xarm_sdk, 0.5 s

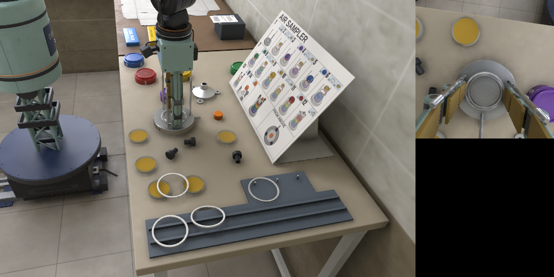R 550 -589 47, 0 0 -100, 0 100 0, 76. Base. Camera 430 -1360 632, 22 72 -66, 97 -23 7
arm.set_servo_cartesian([550.1, -588.6, 47.0, -179.8, 0.0, -179.8])
arm.set_gripper_position(369)
base.move(0.0, 0.0, 0.0)

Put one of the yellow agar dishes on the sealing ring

arm.set_servo_cartesian([550.1, -588.5, 51.7, -179.9, 0.0, -179.8])
arm.set_gripper_position(419)
base.move(-0.1, -0.1, 0.0)
